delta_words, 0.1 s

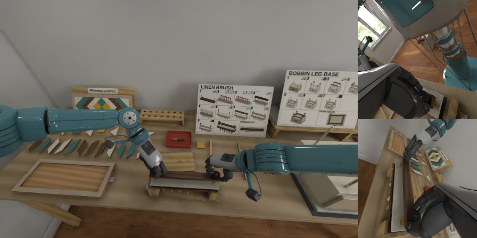R 138 503 244, 1 100 -1, -77 1 63, 29, tips 15 25 124, 21 70 126, 4 69 125. L -95 501 263, -1 100 0, -79 -1 61, 30, tips 16 -24 124, 21 -69 126, 4 -69 125. Base. Camera 1424, 0 67 74, 100 0 0

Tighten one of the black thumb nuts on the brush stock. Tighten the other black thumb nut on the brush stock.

R up 1 away 1 ccw 15 open 1t500499500i500499500m500501501 L left 1 ccw 14 open 1t499501500i499499500m500500500 B500500500
